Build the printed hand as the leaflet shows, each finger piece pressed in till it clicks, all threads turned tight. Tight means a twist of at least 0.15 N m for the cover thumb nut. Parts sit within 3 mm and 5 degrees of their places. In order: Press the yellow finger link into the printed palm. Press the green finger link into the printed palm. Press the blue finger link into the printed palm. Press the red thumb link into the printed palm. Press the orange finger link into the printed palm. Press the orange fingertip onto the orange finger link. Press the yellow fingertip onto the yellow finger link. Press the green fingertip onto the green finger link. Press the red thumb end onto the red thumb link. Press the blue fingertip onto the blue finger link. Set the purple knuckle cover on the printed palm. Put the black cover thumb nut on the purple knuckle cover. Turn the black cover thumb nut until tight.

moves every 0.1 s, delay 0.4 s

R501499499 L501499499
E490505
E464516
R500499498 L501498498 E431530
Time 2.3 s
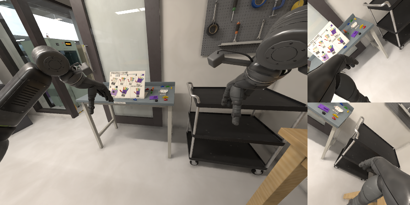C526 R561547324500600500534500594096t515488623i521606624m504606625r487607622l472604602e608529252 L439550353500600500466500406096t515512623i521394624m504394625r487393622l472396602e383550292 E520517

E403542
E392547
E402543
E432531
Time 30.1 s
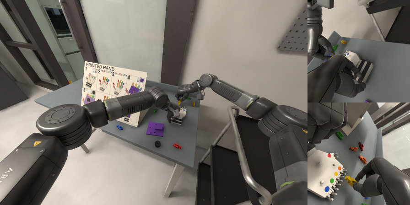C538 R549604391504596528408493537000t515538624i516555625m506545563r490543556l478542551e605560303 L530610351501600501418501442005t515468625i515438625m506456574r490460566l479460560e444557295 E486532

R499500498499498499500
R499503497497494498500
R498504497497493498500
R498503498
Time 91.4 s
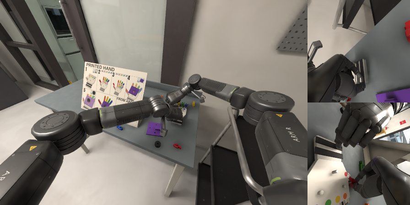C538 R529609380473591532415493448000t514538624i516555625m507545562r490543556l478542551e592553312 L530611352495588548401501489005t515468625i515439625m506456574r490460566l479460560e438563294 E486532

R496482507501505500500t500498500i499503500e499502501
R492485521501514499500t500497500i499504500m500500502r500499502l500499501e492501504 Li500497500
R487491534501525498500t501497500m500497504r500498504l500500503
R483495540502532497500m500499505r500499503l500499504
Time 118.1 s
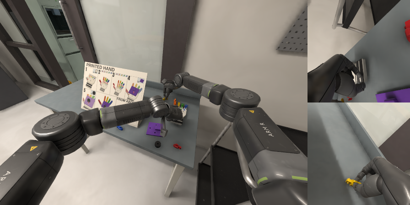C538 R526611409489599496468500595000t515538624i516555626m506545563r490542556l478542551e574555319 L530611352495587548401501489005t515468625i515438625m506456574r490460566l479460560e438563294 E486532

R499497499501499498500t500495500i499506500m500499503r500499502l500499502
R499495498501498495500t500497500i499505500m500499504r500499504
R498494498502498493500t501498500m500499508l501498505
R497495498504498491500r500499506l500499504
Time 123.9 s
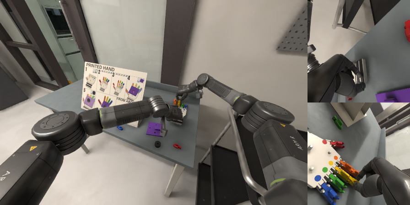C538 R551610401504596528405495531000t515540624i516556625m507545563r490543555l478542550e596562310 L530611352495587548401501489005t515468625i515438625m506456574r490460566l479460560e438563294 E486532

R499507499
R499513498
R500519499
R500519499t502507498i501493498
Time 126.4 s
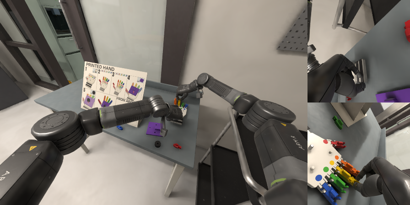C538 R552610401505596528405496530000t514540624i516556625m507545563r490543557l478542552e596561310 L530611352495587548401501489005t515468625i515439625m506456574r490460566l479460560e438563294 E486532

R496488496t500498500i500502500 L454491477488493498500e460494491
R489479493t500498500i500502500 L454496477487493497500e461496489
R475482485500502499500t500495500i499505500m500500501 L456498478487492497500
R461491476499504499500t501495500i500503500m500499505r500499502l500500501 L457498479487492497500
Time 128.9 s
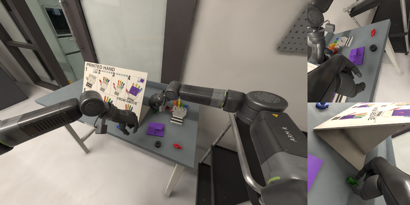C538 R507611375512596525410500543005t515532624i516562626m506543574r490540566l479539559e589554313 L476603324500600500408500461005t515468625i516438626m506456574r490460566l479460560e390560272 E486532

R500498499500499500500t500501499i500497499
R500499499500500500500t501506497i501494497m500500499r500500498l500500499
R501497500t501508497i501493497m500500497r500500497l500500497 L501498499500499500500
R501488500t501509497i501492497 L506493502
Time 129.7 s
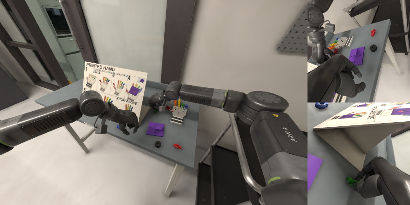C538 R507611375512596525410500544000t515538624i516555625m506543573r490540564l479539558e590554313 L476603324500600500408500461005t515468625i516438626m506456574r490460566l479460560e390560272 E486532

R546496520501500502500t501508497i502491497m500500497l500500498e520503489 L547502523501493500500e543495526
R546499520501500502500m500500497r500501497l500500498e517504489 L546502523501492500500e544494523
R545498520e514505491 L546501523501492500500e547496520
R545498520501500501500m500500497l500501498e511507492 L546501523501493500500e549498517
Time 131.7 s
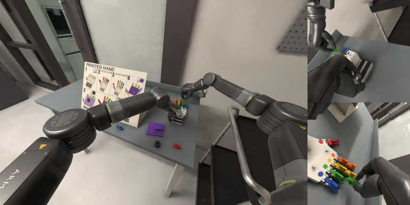C538 R558605399507596527411494545000t515539624i517555626m506545563r490542556l478542551e604558305 L530611352500600501421501438005t515468625i516440625m506456574r490460566l479460560e445561295 E486532

R498505497
R498505497
R499504497 Li499497501
R499504498
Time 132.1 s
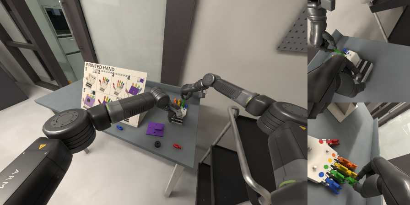C538 R558606399507596527412494547000t516538624i517555626m506545563r490543556l478542551e604558304 L531611352500600501421501438005t515468625i516439625m506456574r490460566l479460560e445561295 E486532

R499504498
R499503499
hold
hold
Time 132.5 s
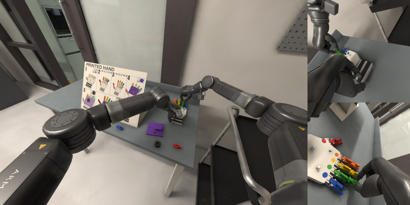C538 R558609398508596526412494547000t516538624i517555626m506545563r490543556l478542551e604559304 L531611352500600501421501438005t515468625i516439625m506456574r490460566l479460560e445561295 E486532

Li499496501
hold
R500502499
R500507499
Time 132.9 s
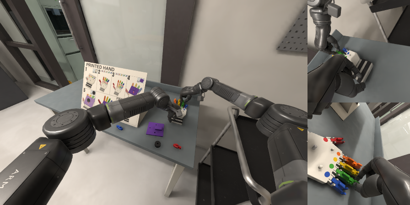C538 R558611398508596526412494547000t515538624i517555626m506545563r490543556l478542551e604560304 L531611352501600501421501438005t515468625i515439625m506456574r490460566l479460560e445561295 E486532

R499513499
R500519499
R500520499t501507498i500493498m500499501r500500501
R501518499
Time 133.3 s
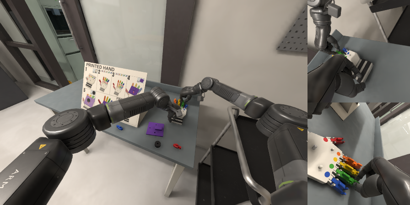C538 R558611398507596526412494547000t515539624i517555626m506545563r490543556l478542551e604560304 L531611352500600501421501438005t515468625i515439625m506456574r490460566l479460560e445561295 E486532

R501510499
R501501499m500500502r500499501l501499501
R500496499
R500492499 L498503500i499498501
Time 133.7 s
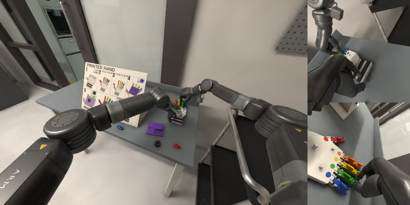C538 R558612399506596528412492547000t514539624i516555625m506545563r490543556l478542551e604562306 L530611353500600501421501438006t515468625i515437626m506456574r490460566l479460560e446561296 E486532

R500492499 Li499497501
Rt501509497i502492497m500500499r499501500 Li499496501
Rm500500498r499501499l500501499
hold
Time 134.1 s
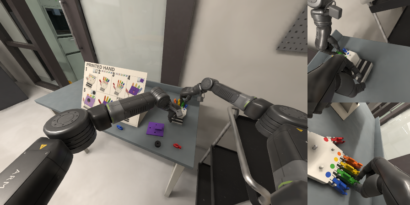C538 R558611398507596526412494547000t514538624i516555626m506545565r490542557l479541552e604561304 L531611352501600500421501438005t515468625i515439625m506456574r490460566l479460560e446561295 E486532

hold
Li499496501
hold
Li499495501
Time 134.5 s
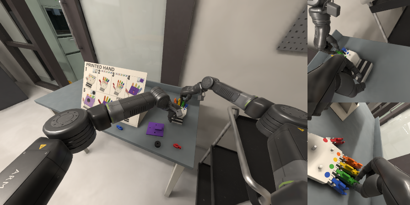C538 R558610398507596526412494547000t515538624i517555626m506545564r490543557l479541552e604560304 L531611352501600500421501438005t515468625i515439625m506456574r490460566l479460560e445561295 E486532

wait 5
R499500499t500504499i500496499 L498495499500504500500
R499502499t500499500i500499500 L498487499500510500500
R499502498i500501500 L497484502500521501500i500499500
R499498498t500498500i500502500 L497486502500530501500i500502499e521500500
R500489495500499500500t500498500i500503500 L498498501500527500500i500503499e522500500
R501480490500497500500t500498500i500503500e506490496 L499508500500518499500
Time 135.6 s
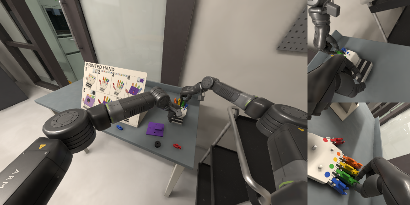C538 R558610398507596526412494547000t515538624i517555626m506545564r490543557l478542551e604560304 L530610352500600500420501440006t515468625i515437626m506456574r490460566l479460560e445561295 E486532

R503481473500491499500t500496500i499504500m500500502r500500502l500499501 L499511499500509500500i500501500
R505488457500484499500m500497504r501497504l501497503 L499509499
R508495447500479499500t501498500m500499507r500498506l501498505 L499507498
R508498445499476499500m500500504r500499503l500499503 L499506498
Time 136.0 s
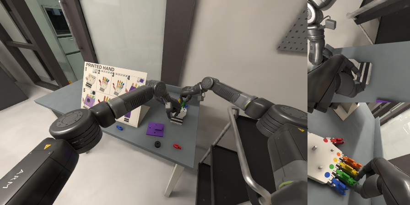C538 R558609397507596526412494546000t514536624i517557626m506545563r490543557l478542551e605560303 L530606353500600500404500471006t515468625i515437625m506456574r490460566l479460560e450561294 E486532

R506500446499474499500m500500503r500500502l500500502 L499503499
R504500446499472499500m500500502r500500502l500500502e518500476 L498503499500500500500
R500500446499471499500m500500502e515497479 L498503499
R496500447499470499500m500500502r500500502
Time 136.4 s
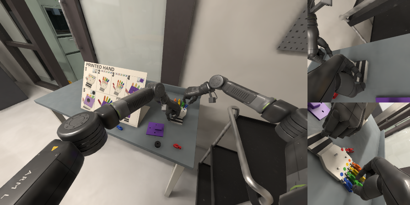C538 R560604382503596528404495528005t514532624i516561626m506542568r490540560l479539554e614558294 L530611353500600500402500479005t515468625i515438625m506456574r490460566l479460560e453563294 E486532

R489500449500470499500m500500502r500500502l501500502
R483499449500470499500m500500502r500500502 Li500498501
R476499452500471499500m500501502
R471500456499472499500
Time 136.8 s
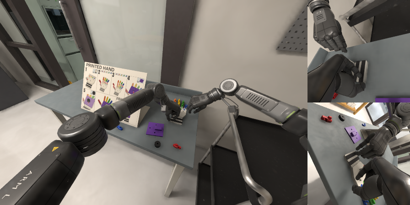C538 R561604360494596527401497489005t515532624i516561626m506543571r490541563l478539557e622558284 L530611354501600500402501479005t515468625i515439625m506456574r490460566l479460560e453564294 E486532

R466500459499472499500
R463499463500474499500
R461500464500477500500e486500520
R463501465500480500500
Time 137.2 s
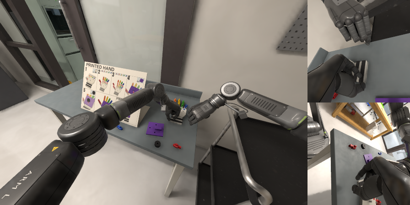C538 R555604339485596524414499449005t515532624i516561626m506543574r490541566l479539559e625558281 L530611354501600500402501479005t515468625i516439625m506456574r490460566l479460560e453564294 E486532

R472505473500485500500 Li499497501
R482511483500491500500 Li499497500
R491513492500496500500
R497511497
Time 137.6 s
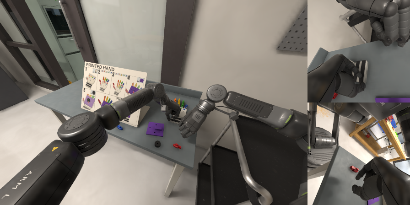C538 R539604322478596517439500420006t515532624i516561626m506544574r490541566l479539559e620559288 L530611354501600500402501479005t515468625i516439625m506456574r490460566l479460560e453564294 E486532

R499507499
R500504499
hold
hold
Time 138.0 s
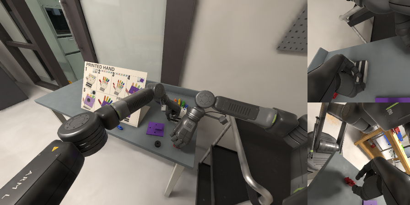C538 R531608314476596513452500412006t515532624i516561626m506544574r490541566l479539559e616560293 L530611354501600500402501479005t515468625i515439625m506456574r490460566l479460560e453564294 E486532

R499499500 Li499496502
hold
hold
hold
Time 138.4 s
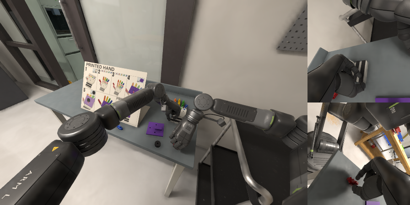C538 R531611314476596513452500412006t515532624i516561626m506544574r490541566l479539559e616561293 L530611354501600500402501479005t515468625i515439625m506456574r490460566l479460560e453564294 E486532

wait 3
R500499500t500505500i500493500 Li499495500
R500499501
R500499500500501501500t500505500i501492499
Rt500505500i501494499
Rt500503499
Rt500507497i501492497m500500498r500500498l500500499
Rt501509496i502490496m500500497r500500497l500500497
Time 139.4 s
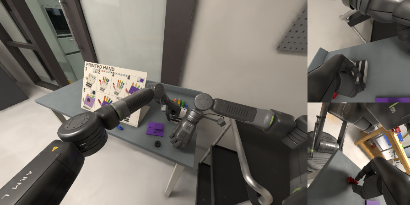C538 R531611315476596513452500412000t515536624i516557626m506544574r490541566l479539559e616561293 L530611354501600500402501479005t515468625i515439625m506456574r490460566l479460560e453564294 E486532

R499497500t501509497m500500497l501500497
R500487500t501510497i501490497m500500497r500500497
R503475504500501500500m500500497r500500497l501501498
R515472516500503500500m500500497l500500498 Li499496502
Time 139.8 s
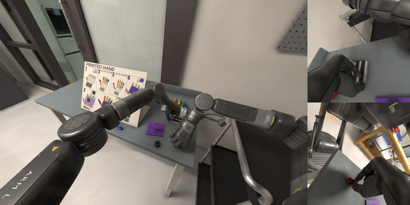C538 R531611315475596513452500412000t515537625i516554626m506544574r490541565l479539559e616561292 L530611354501600500402501479005t515468625i515438625m506456574r490460566l479460560e453564294 E486532

R526475530500505500500t502509498m500500497r500500497l500500498
R533482537499507500500m500500497l500500498e504492495
R536487540499507500500e502493498
R536489542499508500500m500500497r500501498l500501498e500496500
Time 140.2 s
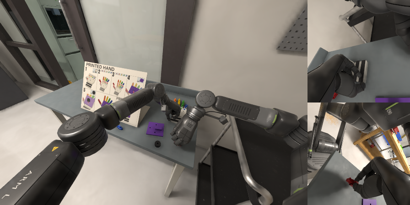C538 R532606315475596513451500413000t515537624i516554626m506544570r490541562l479539556e617560292 L530611354501600500402501479005t515468625i515438625m506456574r490460566l479460560e453564294 E486532

R534490542499508500500e496498505
R530488544500509500500
R526488547500509500500m500501498r499501498l500501499
R516488550500509500500 Li499495500
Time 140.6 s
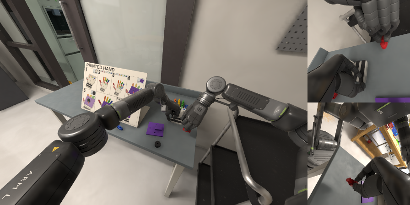C538 R545598331476596515444499417000t515537625i516553626m506544566r490540559l479540553e618557291 L530611354501600500402501479005t515468625i515439626m506456574r490460566l479460560e453564294 E486532

R506489553499510500500
R491490551499510500500e460492533
R477492549500510499500e452489535
R466495545501509499500
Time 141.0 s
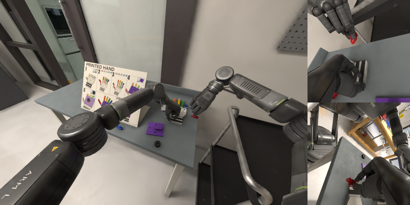C538 R558593350477596516434496425000t515537625i516553626m506544564r490542557l478541552e615556295 L530610354501600500402501479005t515468625i515439626m506456574r490460566l479460560e453564294 E486532

R458500540501509500500 Li499496501
R453508533500509500500
R451516525500508500500
R451523516500507500500 Li499497501
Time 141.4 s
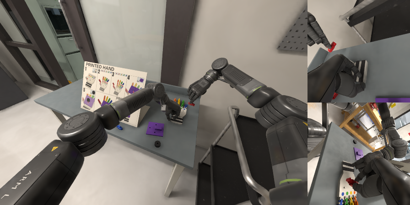C538 R557589371478596517424494436000t515537625i516553626m506545563r490542556l478541551e598553308 L530611354501600500402501479005t515468625i515438625m506456574r490460566l479460560e453563294 E486532

R453528509501507500500
R465527504501505500500
R478522502
R489513500500501501500
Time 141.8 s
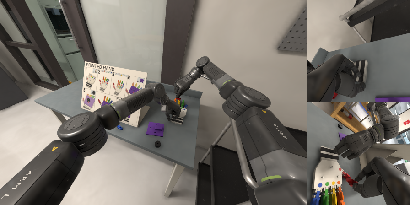C538 R539593386480596519416493446000t515537625i516553626m506545563r490542556l478541551e576553318 L530611354501600500402501479006t515468625i515438625m506456574r490460566l479460560e453564294 E486532

R496504499 Li499497501
hold
hold
R499499498
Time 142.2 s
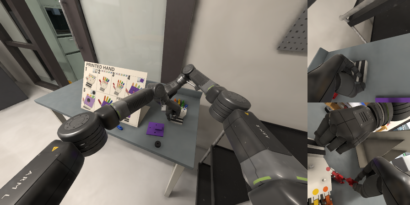C538 R525604389481596521413493452000t515537625i516553626m506545563r490542556l478541551e567558320 L530611354501600500402501479006t515468625i515438625m506456574r490460566l479460560e453563294 E486532

hold
R499501497501500499500
R499503496501498498500 Li499498501
R501505496501498498500
R500505496
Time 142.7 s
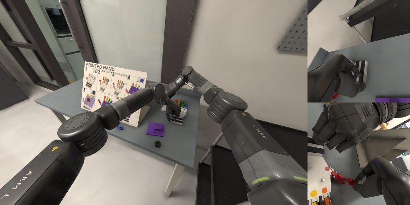C538 R524605389481596520413492452000t515537625i516553626m506545563r490542556l478541551e567559320 L530611354501600500402501479005t515468625i515438626m506456574r490460566l479460560e453563294 E486532

R501505496
R500505496
R500505497 Li499497500
R500505498e499500501
